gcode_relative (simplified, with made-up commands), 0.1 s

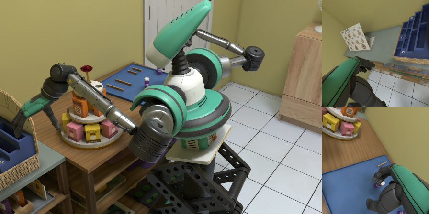R 321 -404 950, 1 0 -100, 90 43 1, 42, tips 15 18 124, 24 75 125, 6 75 125, -10 40 66, -22 39 59. L 359 490 1088, -1 0 -100, -81 -59 1, 96, tips 15 12 123, 21 -106 124, 4 -106 125, -13 -107 122, -28 -104 102. Base. Camera -412 1175 1753, 38 -77 -52, -89 -45 2

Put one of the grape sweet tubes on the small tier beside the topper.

T1 G91 G1 X-7.0 Y-18.1 Z-13.1 A0.1 B0.3 C-2.1 S42.4
